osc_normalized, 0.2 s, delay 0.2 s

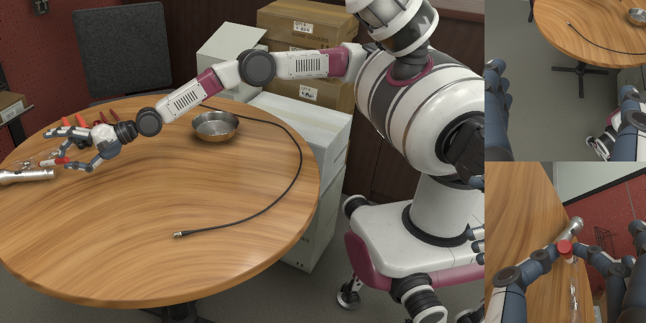R 1062 -203 825, 95 9 -31, 32 -32 89, 11, tips 0 -15 144, 23 77 145, 0 14 146, -23 77 145. L 370 406 1040, 69 -50 -52, -58 -81 2, 126, tips 0 76 145, 23 -74 147, 0 -74 147, -23 -74 147. Camera 829 780 1464, -19 -79 -58, -97 23 1

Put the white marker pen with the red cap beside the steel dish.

[0.012, 0.019, -0.024, -0.008, -0.010, -0.012, 1.00, 0.000, 0.000, 0.000, 0.000, 0.000, 0.000, 0.000, 0.000, 0.000, 0.000, 0.000, 0.000, 0.000, 0.000, 0.000, 0.000, 0.000, 0.000, -1.00, 0.000, 0.000, 0.000, 0.000, 0.000, 0.000, 0.000, 0.000, 0.000, 0.000, 0.000, 0.000]
